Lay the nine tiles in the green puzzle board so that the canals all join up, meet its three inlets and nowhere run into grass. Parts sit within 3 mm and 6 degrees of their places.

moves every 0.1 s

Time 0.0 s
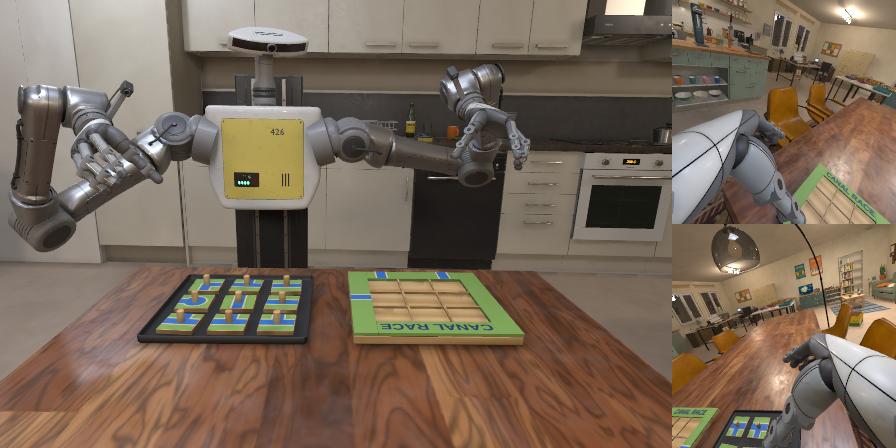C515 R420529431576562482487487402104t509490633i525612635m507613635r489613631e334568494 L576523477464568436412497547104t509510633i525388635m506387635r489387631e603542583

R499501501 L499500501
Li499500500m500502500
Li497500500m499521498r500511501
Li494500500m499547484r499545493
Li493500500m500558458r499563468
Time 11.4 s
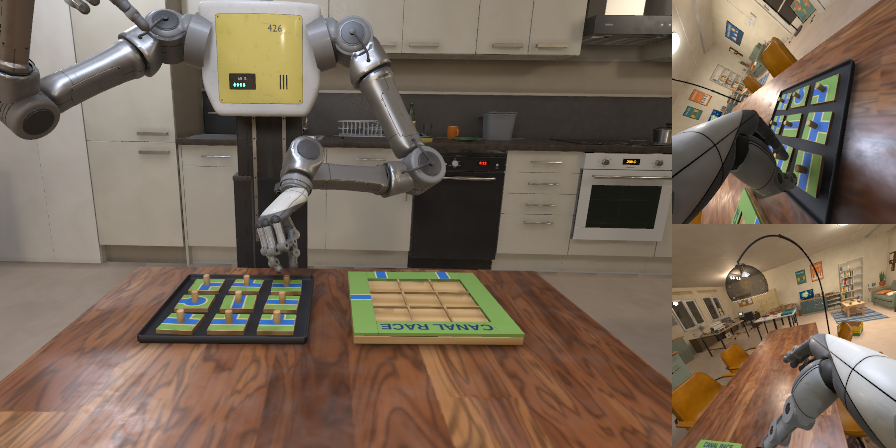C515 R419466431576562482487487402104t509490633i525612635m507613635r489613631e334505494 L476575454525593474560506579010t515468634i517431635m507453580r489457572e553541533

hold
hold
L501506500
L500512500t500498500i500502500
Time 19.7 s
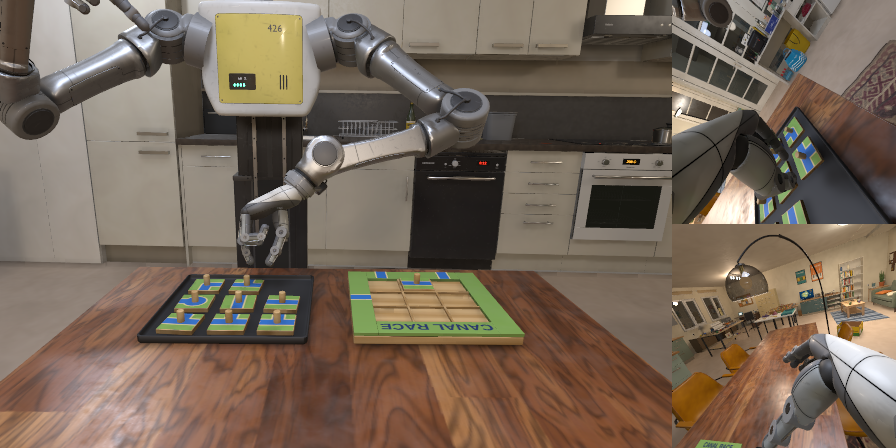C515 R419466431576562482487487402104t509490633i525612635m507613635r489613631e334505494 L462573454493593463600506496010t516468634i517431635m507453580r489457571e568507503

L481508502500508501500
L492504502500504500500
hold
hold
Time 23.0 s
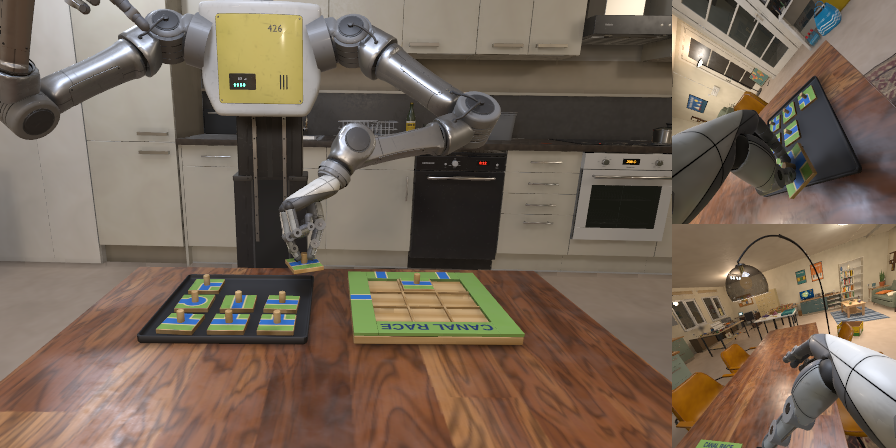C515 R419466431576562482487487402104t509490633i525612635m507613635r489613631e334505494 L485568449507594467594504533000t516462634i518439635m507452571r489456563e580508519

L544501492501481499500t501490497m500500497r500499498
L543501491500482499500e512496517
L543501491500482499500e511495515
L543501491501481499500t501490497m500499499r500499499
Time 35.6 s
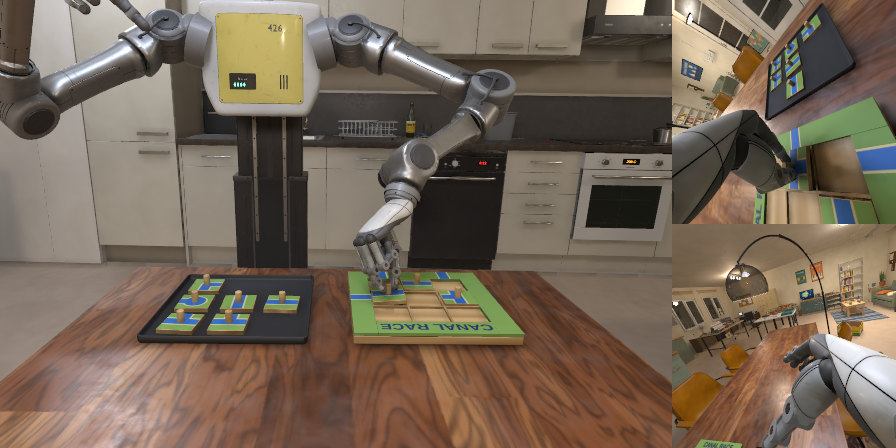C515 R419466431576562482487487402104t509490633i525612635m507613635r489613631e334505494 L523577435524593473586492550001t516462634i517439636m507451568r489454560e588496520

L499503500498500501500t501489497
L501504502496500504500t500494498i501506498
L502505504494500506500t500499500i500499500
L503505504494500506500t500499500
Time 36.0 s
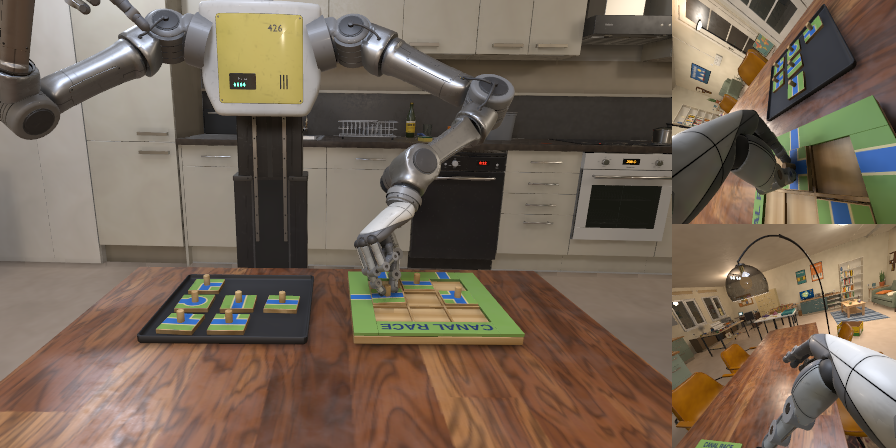C515 R419466431576562482487487402104t509490633i525612635m507613635r489613631e334505494 L523578435520593469586499550002t516463635i517439636m507451568r489454560e588499524

Lt500501500i500499500
Li500499500
Lt500501500
Lt499504500i499495500m500500501r500500501
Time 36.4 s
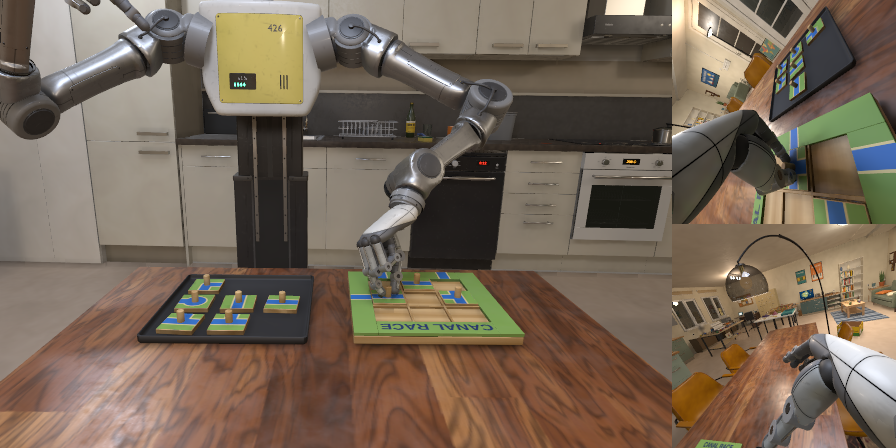C515 R419466431576562482487487402104t509490633i525612635m507613635r489613631e334505494 L523579436517592466586503550004t516464635i517437636m507451568r489454560e589501527

Lt499505500m500499504r500502505
Lm500501507r500501506
Lt500503499m500504506r500501506
L499496501500501500500t500504499i500498499m500502506r500501506
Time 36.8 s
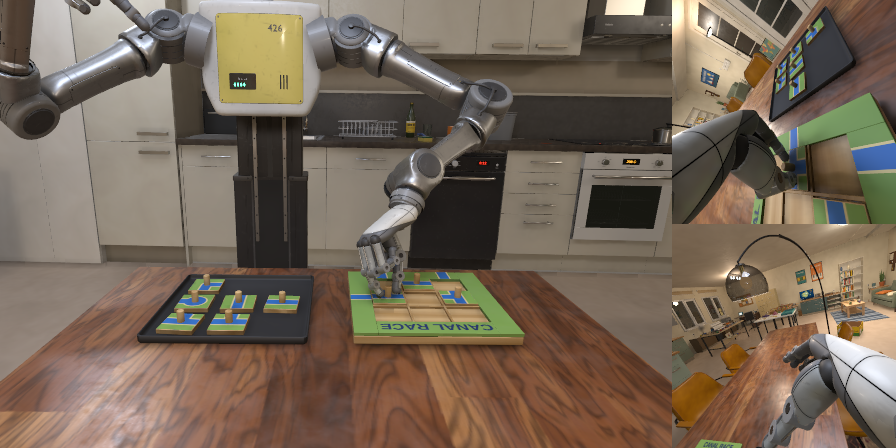C515 R419466431576562482487487402104t509490633i525612635m507613635r489613631e334505494 L523579436517592466586503550010t515469634i517432636m507453574r489455566e589501527

L499488501500503500500m499500505
L491480501500507500500t500500501i500498500r500501503
L478478501500511500500t500498501m500500502
L464483501500515501500m500500501
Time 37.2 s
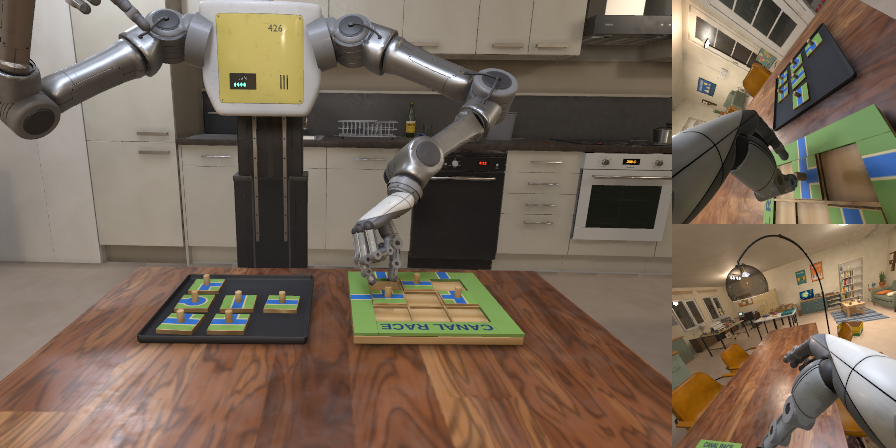C515 R419466431576562482487487402104t509490633i525612635m507613635r489613631e334505494 L521573436514592465590503544013t515471634i517430635m506453579r489457571e590494523

L454492501500516501500t500498500m500500501
L448498501500516501500
L446500501500516501500
L447500501500516501500
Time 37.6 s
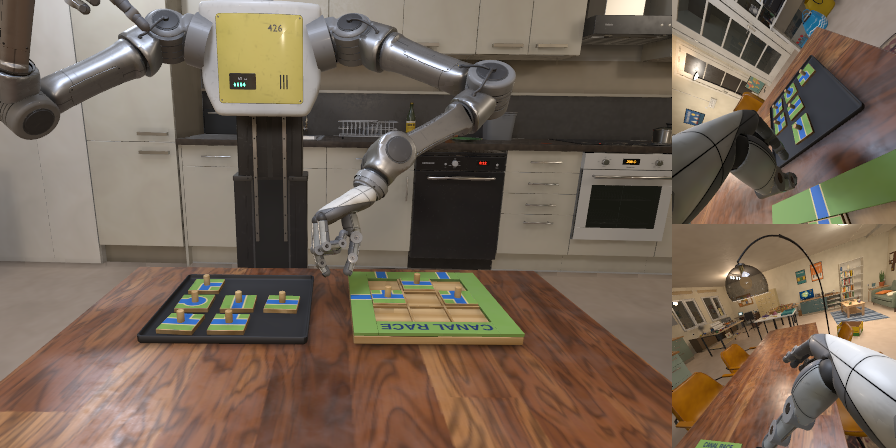C515 R419466431576562482487487402104t509490633i525612635m507613635r489613631e334505494 L498570435504592462598504520011t515469635i517430636m507453580r489457571e583491510

L447500501500516501500
L447501501500516501500
L447502501501516501500
L448506500501515501500e459479456
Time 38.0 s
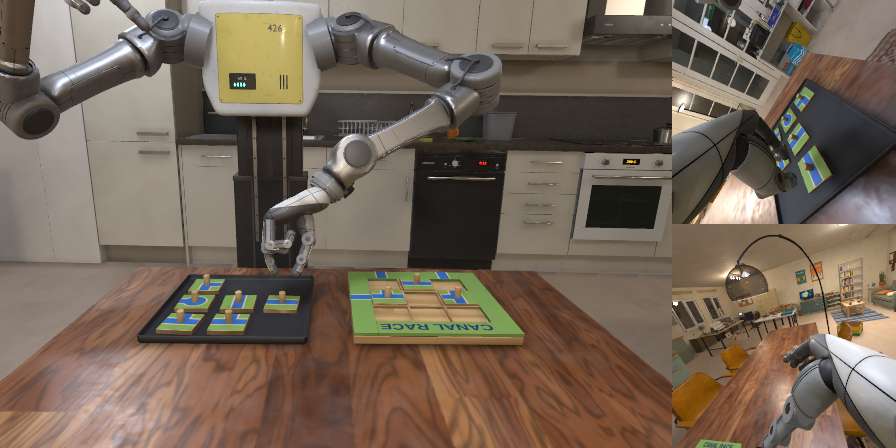C515 R419466431576562482487487402104t509490633i525612635m507613635r489613631e334505494 L478570435495592462600505499011t515469635i517430636m507453580r489457571e570488494

L451511500501515501500e453477456
L461513501500514501500
L474510502500511501500
L486506502500507500500
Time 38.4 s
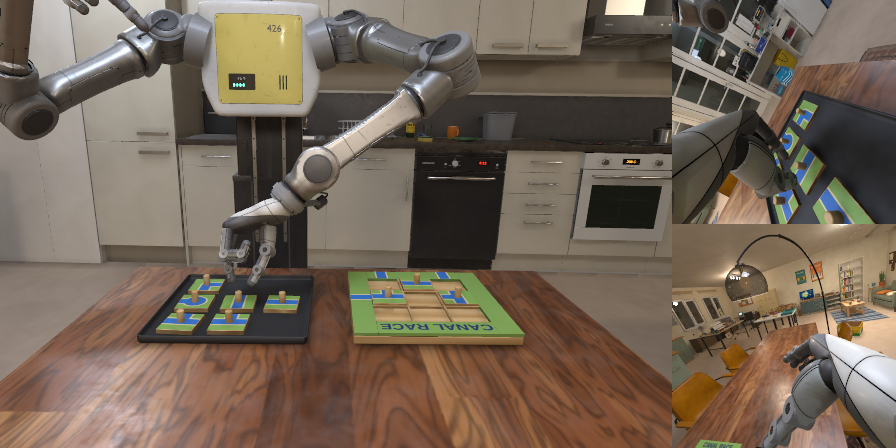C515 R419466431576562482487487402104t509490633i525612635m507613635r489613631e334505494 L458575435486592465597506477011t515469635i517430636m507453580r489457571e553481479

hold
L500501502
hold
hold
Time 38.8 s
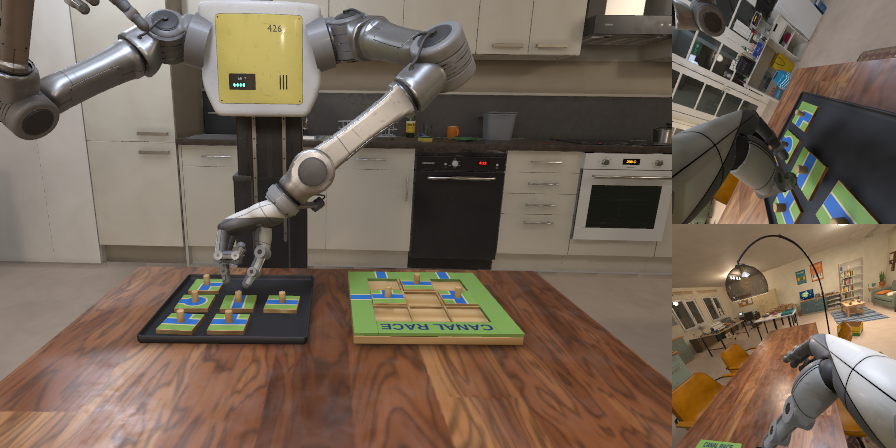C515 R419466431576562482487487402104t509490633i525612635m507613635r489613631e334505494 L457575435485593465597506475011t515469634i517430636m507453580r489457571e551478477

hold
L500506502
L500512502t501498500i500502500
L500514502t501494500i500505500
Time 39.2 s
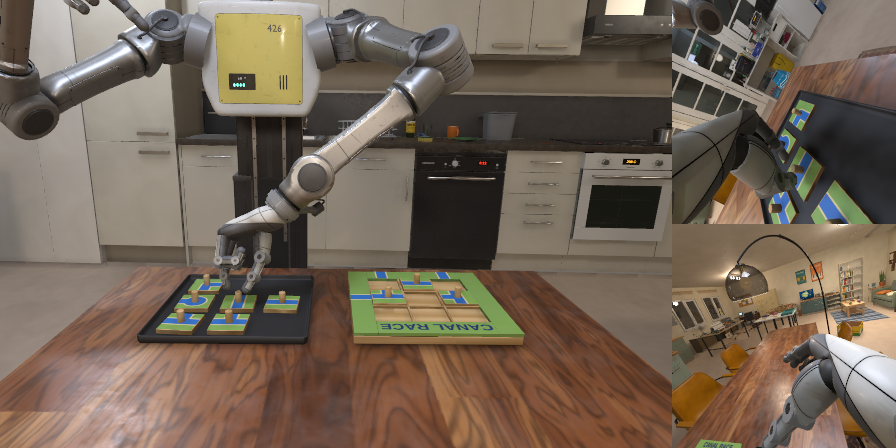C515 R419466431576562482487487402104t509490633i525612635m507613635r489613631e334505494 L457578435485593465597506475010t515468634i517430636m507453580r489457571e550480477

L501513502i500505500
L501510502t501495500i500506500
L500506502t501495500i501506500
Lt501495500i501506500
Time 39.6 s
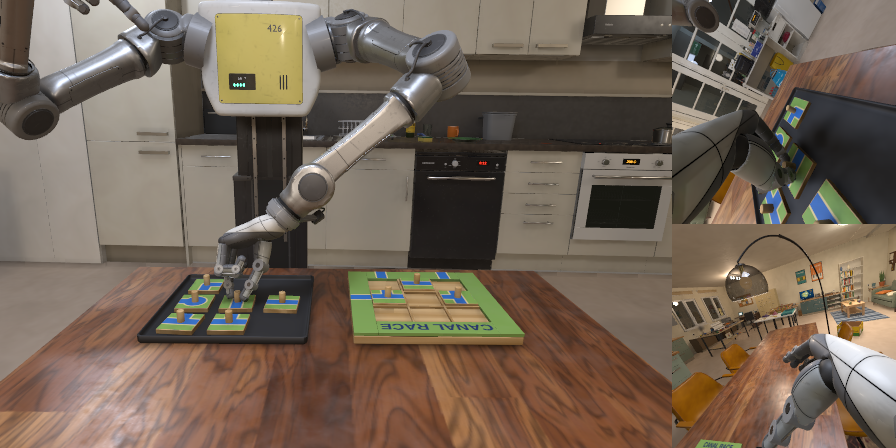C515 R419466431576562482487487402104t509490633i525612635m507613635r489613631e334505494 L457582435485593465597506475001t516462635i517437636m507453580r489457571e549482477

Lt500498499i500503499
Lt501494497i501507497m500500499r500500499
Lt501489496i502511496m500500496r500500497
L501499501t501488496i502511496
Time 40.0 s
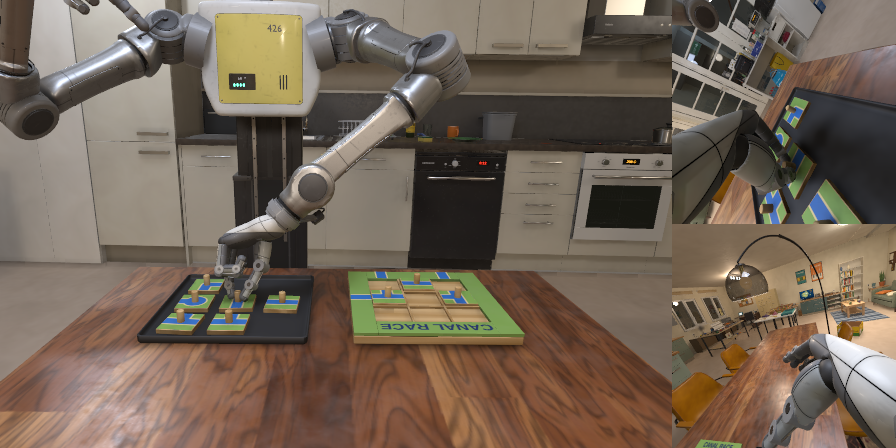C515 R419466431576562482487487402104t509490633i525612635m507613635r489613631e334505494 L457582435485593465597506475000t517462634i518438636m507453578r489457569e549482477

L503490502500498500500t501488496m500500497r500500497
L508479502500494500500t501488496m500500497r500500497
L519472503501489500500t501492498i501507498m500500497r500500497
L530470502501484500500t501494499i501506498m500500497r500500497
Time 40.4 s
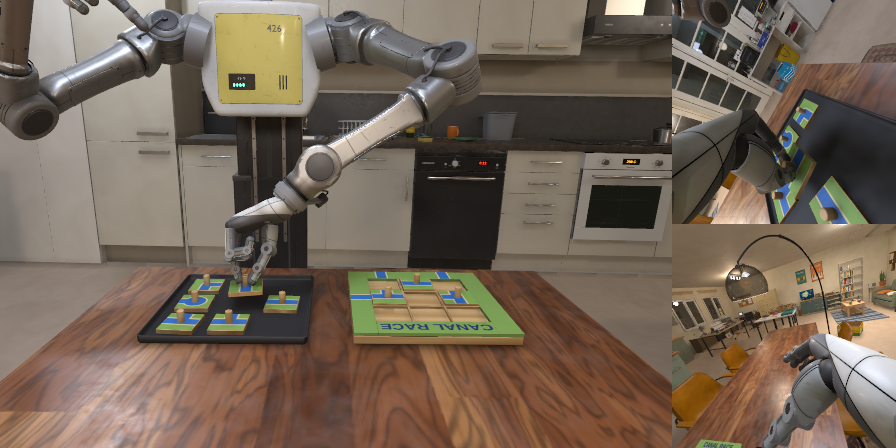C515 R419466431576562482487487402104t509490633i525612635m507613635r489613631e334505494 L461574435489593465598506483000t517461634i517438636m507453574r489457566e557485483

L537478501501481500500t500495499i500505498m500500497r500499497
L540488501501480499500t501493498i501507498m500500497
L540496501501480499500t501492497
L540500501501481500500t501490497i501509497m500499497r500499498
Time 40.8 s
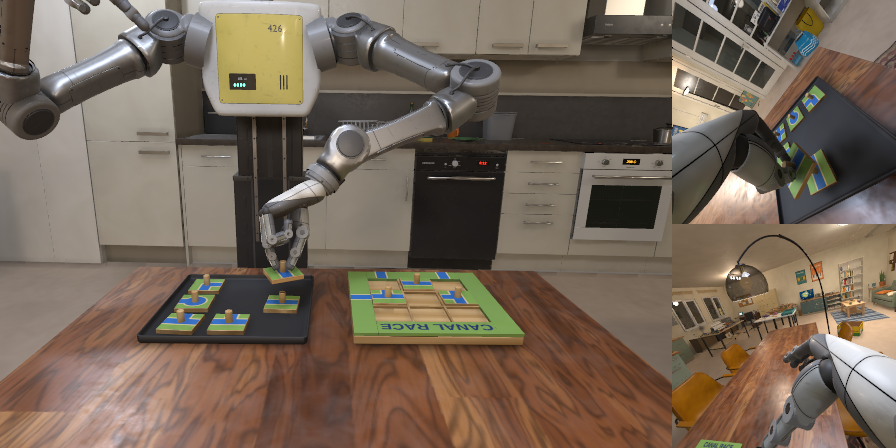C515 R419466431576562482487487402104t509490633i525612635m507613635r489613631e334505494 L479567435501594465599505514000t517461634i517438636m507453571r489456563e572492498

L539502501501481500500t501490497i501510496
L539501501501481500500t501489497i502512496m500499498r500499498
L539501501501481499500t501489496i502511496r500499499
L540501500501480499500t501489496m500500499
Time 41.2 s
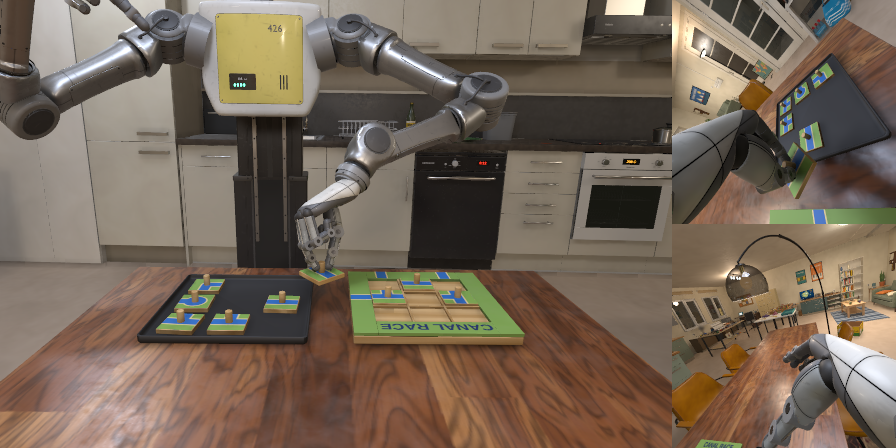C515 R419466431576562482487487402104t509490633i525612635m507613635r489613631e334505494 L494568436509594468592504538000t517461634i517438635m507451569r489454561e581498510

L539501500501480500500t501489496
L540501500501481500500
L539501501501481500500
L539501500501481499500
